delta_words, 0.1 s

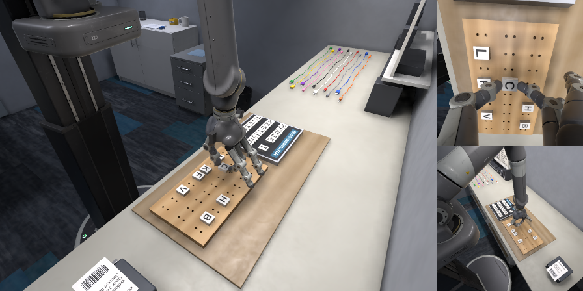R 11 514 580, 0 100 1, 81 0 -58, 29, tips 0 -28 176, 30 111 168, 0 24 178, -30 110 168. Camera 1373, -1 60 80, 100 2 0

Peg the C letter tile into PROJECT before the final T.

R right 39 up 15 away 38 tipnear 1 close 15t500507498i500492505m500490497r500492505
